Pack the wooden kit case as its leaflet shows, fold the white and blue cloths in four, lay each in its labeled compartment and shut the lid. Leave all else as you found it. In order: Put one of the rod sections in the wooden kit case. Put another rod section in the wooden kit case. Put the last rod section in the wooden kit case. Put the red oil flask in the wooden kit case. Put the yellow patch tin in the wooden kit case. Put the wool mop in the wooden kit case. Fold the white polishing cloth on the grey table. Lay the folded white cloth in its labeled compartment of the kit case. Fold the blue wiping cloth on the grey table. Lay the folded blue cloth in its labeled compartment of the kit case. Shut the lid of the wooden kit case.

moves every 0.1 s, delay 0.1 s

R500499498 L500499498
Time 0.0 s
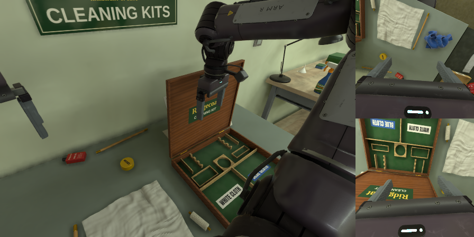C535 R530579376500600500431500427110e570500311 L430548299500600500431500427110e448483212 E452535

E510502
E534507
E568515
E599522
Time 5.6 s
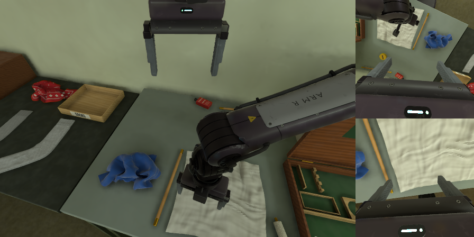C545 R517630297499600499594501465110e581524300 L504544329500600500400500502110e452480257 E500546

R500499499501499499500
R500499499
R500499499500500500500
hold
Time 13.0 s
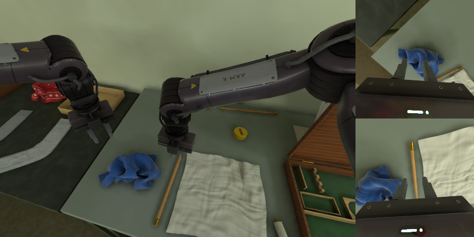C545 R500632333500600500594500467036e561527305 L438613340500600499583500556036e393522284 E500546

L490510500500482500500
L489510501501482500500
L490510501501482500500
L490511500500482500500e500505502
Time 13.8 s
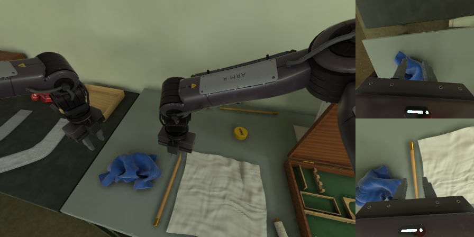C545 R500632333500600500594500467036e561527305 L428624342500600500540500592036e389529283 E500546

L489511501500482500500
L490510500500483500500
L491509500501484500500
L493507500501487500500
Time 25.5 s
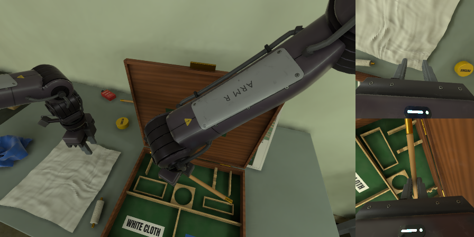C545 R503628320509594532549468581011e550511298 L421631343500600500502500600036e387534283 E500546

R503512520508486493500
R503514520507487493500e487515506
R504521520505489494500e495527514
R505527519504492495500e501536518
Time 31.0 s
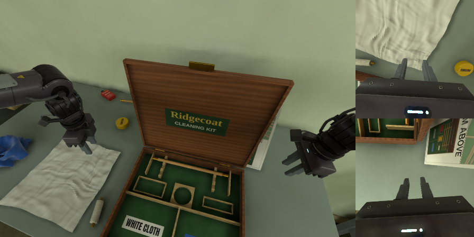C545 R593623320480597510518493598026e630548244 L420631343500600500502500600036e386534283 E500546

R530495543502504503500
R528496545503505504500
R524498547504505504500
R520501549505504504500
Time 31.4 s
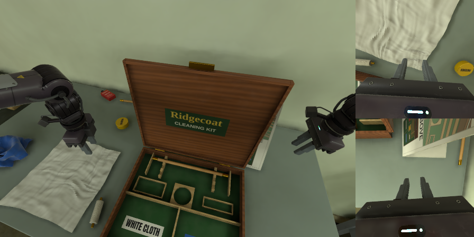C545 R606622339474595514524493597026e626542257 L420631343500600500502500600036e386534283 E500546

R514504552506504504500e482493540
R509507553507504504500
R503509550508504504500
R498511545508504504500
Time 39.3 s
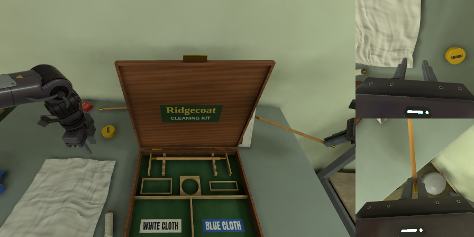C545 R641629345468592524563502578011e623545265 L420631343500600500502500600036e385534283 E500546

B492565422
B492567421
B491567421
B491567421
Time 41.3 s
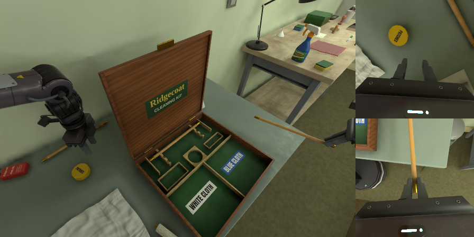C545 R642629345468592524563502578011e623545265 L420631343500600500502500600036e386534283 E500546

hold
hold
hold
R488500498500504500500
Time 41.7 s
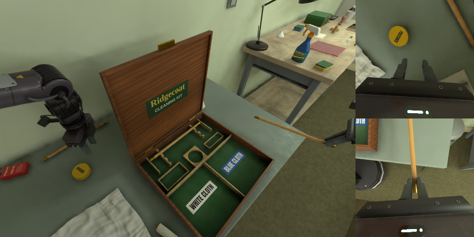C545 R642629345468592524563502578011e624545265 L420631343500600500502500600036e386534283 E500546

R474500497499508500500
R460499495498512500500
R450499494498515501500
R445499495499517501500
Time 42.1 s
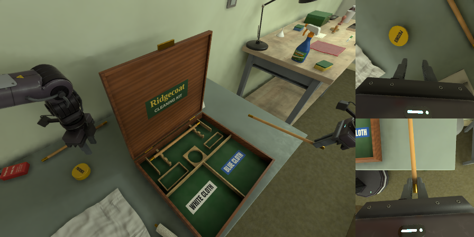C545 R626630344473592527576503565011e628547253 L420631343500600500502500600036e386534283 E500546

R445501495499517501500
R445501495498517502500
R444501494498518502500
R445501495499518502500
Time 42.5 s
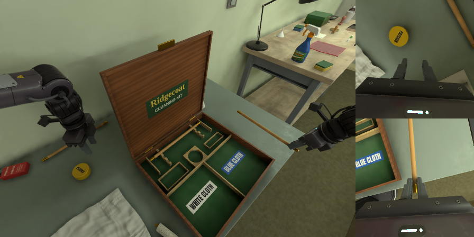C545 R602630342480593531590505542011e629549248 L420631343500600500502500600036e386534283 E500546

R445501494500517502500e496495512
R445500494500517502500
R446500495500518502500
R446501495500518503500
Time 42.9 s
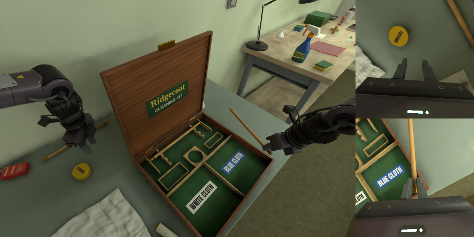C545 R578631341487592536598508517011e627547256 L420631343500600500502500600036e386534283 E500546

R446501495501517503500
R446501495501517503500e479492544
R446500495501517503500e472491549
R447500495502518503500e465492551
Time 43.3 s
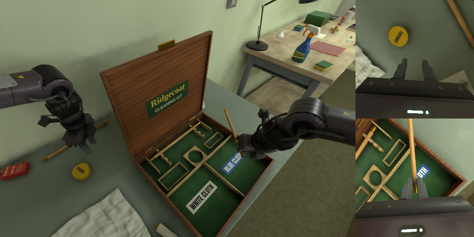C545 R554632340493591540599512491011e619544274 L420631343500600500502500600036e386534283 E500546

R447501494502518503500e458498552
R447501494503517503500e451500550
R446500495503517504500e445502546
R446500495503517504500e439504541
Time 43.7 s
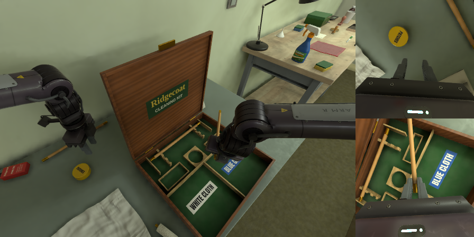C545 R531632338499589545592518466011e599543295 L421631343500600500502500600036e387534283 E500546

R447500494503517504500e431497535
R447500494504517504500e426486526
R447500495505517505500e420479516
R446500495505517505500e420481507
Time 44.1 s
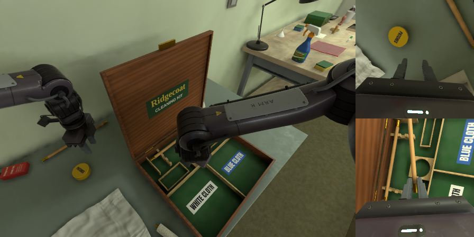C545 R507633336506587549579526445011e567538307 L421631343500600500502500600036e387534282 E500546

R448502496504516505500e423486498
R456510498504513504500e439502495
R465517502503509503500e455516495
R479519504502505502500
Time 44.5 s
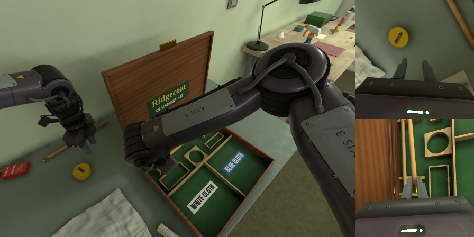C545 R487637337512585552565533432011e540538307 L421631343500600500502500600036e388534283 E500546

R491516504
R497508502
hold
hold
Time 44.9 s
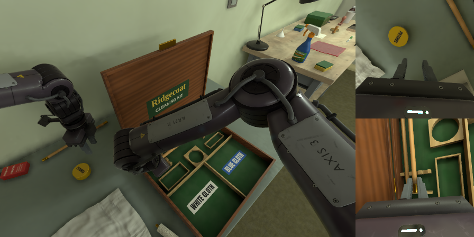C545 R484642338512584552564534431011e536541306 L421631343500600500502500600036e387534283 E500546

hold
hold
hold
R502500499
R504500499
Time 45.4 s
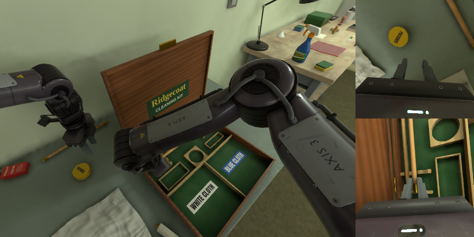C545 R484642338512584552564534431011e537541306 L421631343500600500502500600036e387534283 E500546

hold
hold
hold
R500500499
R500502500
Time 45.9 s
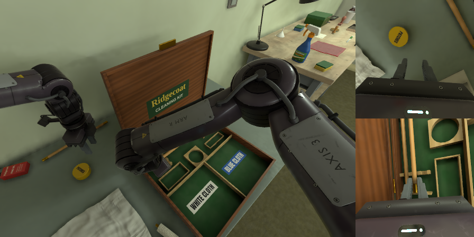C545 R485642338512584552564534431011e537541306 L421631343500600500502500600036e387534283 E500546

R499503500
R499504500
R499504500
R499504500
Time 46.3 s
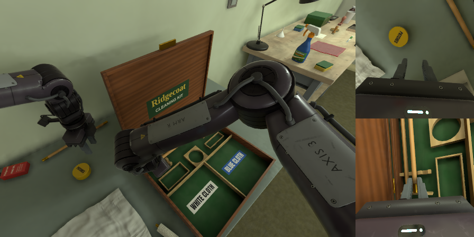C545 R484644339512584552564534431011e536543306 L421631343500600500502500600036e387534283 E500546

R499504499
R500505499
R500505500
R500504500
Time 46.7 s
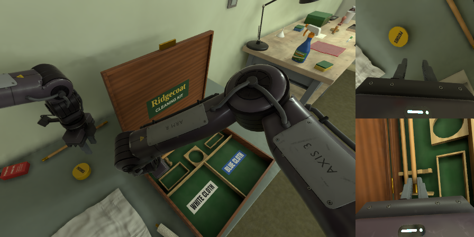C545 R484646339512584552564534431011e535544306 L421631343500600500502500600036e387534283 E500546

R500503500500500501500
hold
hold
hold
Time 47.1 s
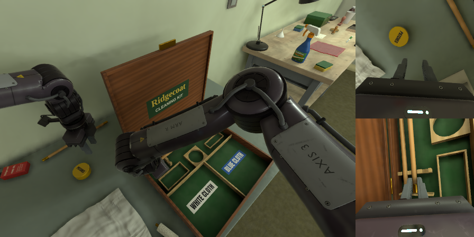C545 R483647339512584553564534431011e535545307 L421631343500600500502500600036e387534283 E500546

R501502499
hold
R501501499498499502500
R501500499497498503500
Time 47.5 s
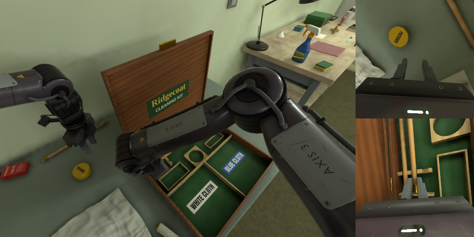C545 R483647339511584553564534431011e536545307 L421631343500600500502500600036e387534283 E500546

R501500499496498504500
R501500499497499504500
R501500499497499503500
R501500499497499502500
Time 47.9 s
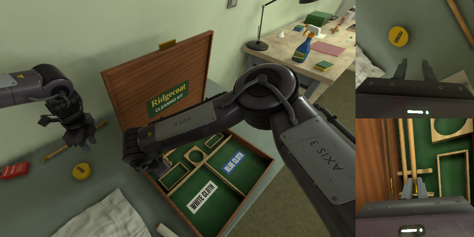C545 R483647339506587549564535431011e541544308 L421631343500600500502500600036e387534283 E500546

R501500499498499502500
hold
hold
R501499499
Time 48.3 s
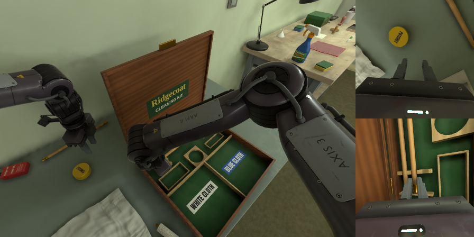C545 R483647339503588547564534431011e542543308 L421631343500600500502500600036e387534283 E500546

hold
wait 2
R501499499501500500510
R501499499501500500506
R501499499500500500500
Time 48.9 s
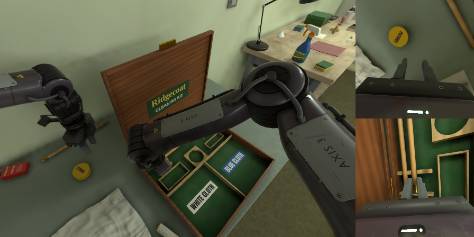C545 R483646339503588547564534431011e542543308 L421631343500600500502500600036e387534283 E500546

hold
hold
hold
R501498498 L500499499500499500490
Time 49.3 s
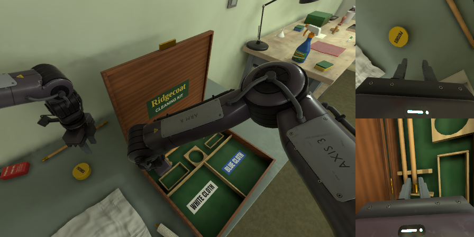C545 R483646339503588547564534431017e543543308 L421631343500600500502500600036e387534283 E500546

R500491494 L494499500500497500500
R500483489 L487499501501494501500
R503474485498502501500 L478499501501489501500
R506470479496504502538 L472499503502485501500
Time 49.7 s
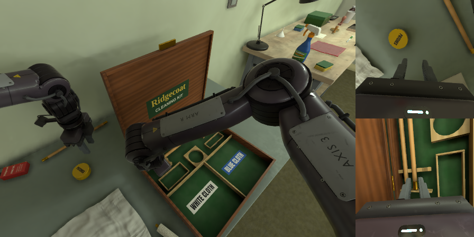C545 R483641336503589546563534431017e544540308 L417631344499600500495500600026e385535281 E500546

R510478469493508504500e513483499 L469500504502484502500
R514491460490511505500e511484498 L468500504502484502500
R516496457489513505500e515493500 L467500504502483501500
R516497456488513505500e516494500 L467499504502483501500
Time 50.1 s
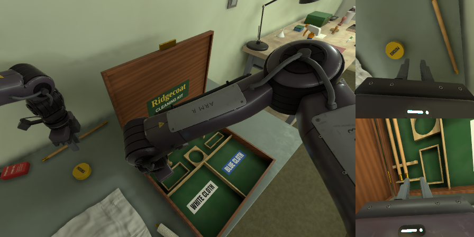C545 R488634322503593536551529419038e551533307 L402631346497600503470497595026e382537277 E500546

R516497456488513505500e515491499 L467499504502484502500
R516496456488513504500e516496500 L468500504502484502500
R516496455488513503500e517504501 L468500504503483501500
R516496457488514502500e515500500 L468499504503484501500
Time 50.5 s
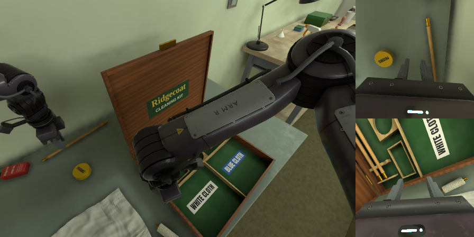C545 R494632303501598518532517407055e558532307 L388631349495600505447493585026e381538276 E500546

R515496460489513502500e513494498 L470499503502485501500
R513497464490511501500e512496499 L475499503502487501500
R510498472492508501500 L483499502502491500500
R507498482495505501500 L489499501501494500500e500508502
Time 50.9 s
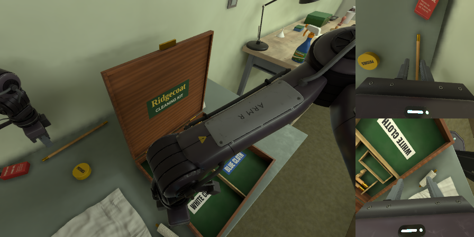C545 R500631286500600503514503401055e563531307 L375631351493600507430490571026e381539276 E500546

R504499491 L495499500e501506503
hold
L501498499501500501500
R501499499500500500500
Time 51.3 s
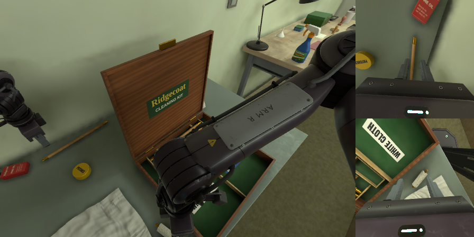C545 R501631283499600500511500401055e564531306 L373631352493599507428490568026e380541275 E500546

hold
L501499499
hold
L504501502
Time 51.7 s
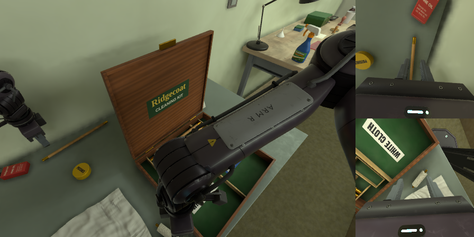C545 R501630283499600500511500401055e564531307 L373631352492599507428489568026e380541275 E500546

L508506507
L514512514
L520517522
L522522524
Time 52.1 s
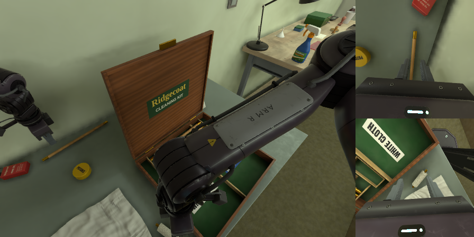C545 R501630283499600500511500401055e564531307 L378637358492599507428489568026e385543283 E500546

L519524521
L513523513500500499500
L507521505
L502518500
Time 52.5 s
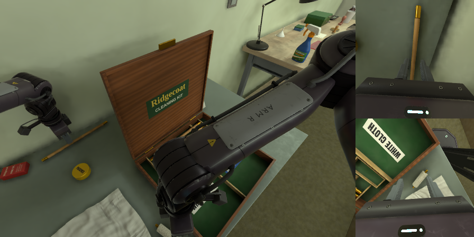C545 R501630283499600500511500401055e564531306 L384648364493600506428491568026e392548291 E500546

L501514499
L501509499
hold
hold
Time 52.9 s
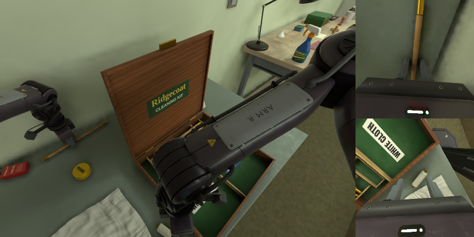C545 R501630283499600500511500401055e564531306 L384652365493600507428490568026e393551292 E500546

L501499499500500501482
hold
hold
L501499498
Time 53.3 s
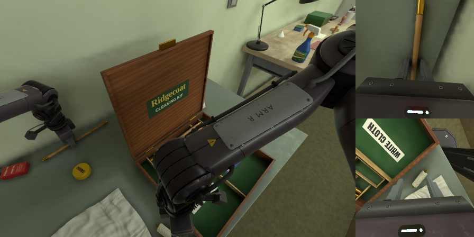C545 R501630283499600500511500401055e564531306 L384652365492599507428490568026e393551292 E500546

hold
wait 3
L501498499500500500496
hold
hold
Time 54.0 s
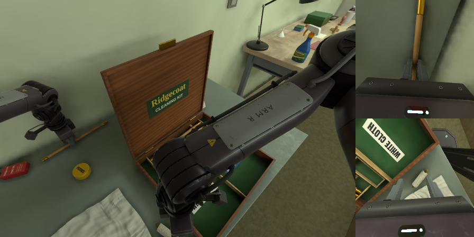C545 R501630283499600500511500401055e564531306 L384652365492600506428490568011e393551292 E500546

hold
hold
hold
L501498498
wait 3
L502487499
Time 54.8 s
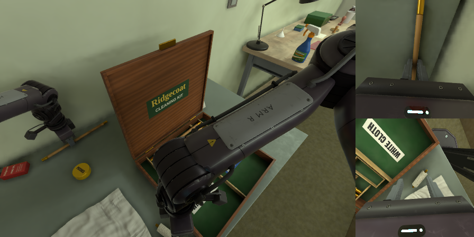C545 R501630283499600500511500401055e564531306 L384652365492600506428490568011e393551292 E500546

L503475497501501500500
L505463489501503500500
L509458479500505500500
L515468466499508500500
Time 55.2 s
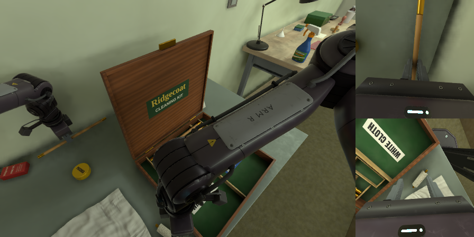C545 R501630283499600500511500401055e564531306 L385640362493599508430489571011e386544284 E500546

L519483454498511500500
L521493450498513499500
L522497449497514499500
L524498450497513500500
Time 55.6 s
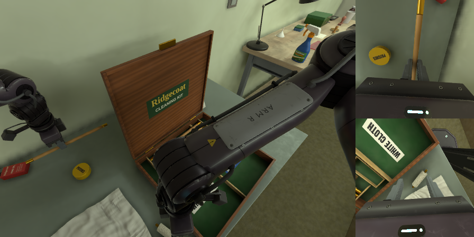C545 R501630283499600500511500401055e564531307 L393634343494600507443491582011e376543268 E500546

L527498451498512500500
L532498453498510499500
L536498456498508499500
L540498462498506499500
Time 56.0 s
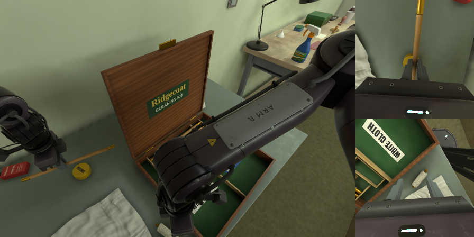C545 R501630283499600500511500401055e564531307 L405633322495600505458493590011e371547257 E500546

L544499466498504499500
L547499472499503499500e506493516
L550499478499501499500e509489527
L553499487499499499500e516487540
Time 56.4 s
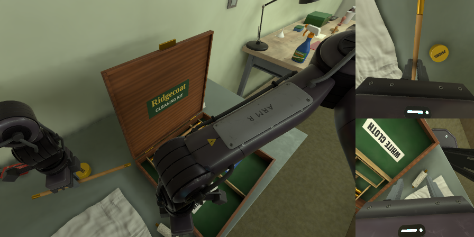C545 R501631284499600500511500401055e564531307 L424633309496600504463495593011e373545263 E500546

L554500495500498499500e525486549
L553499506501496500500
L552499515502495501500e540485555
L549500522502494501500e547482550
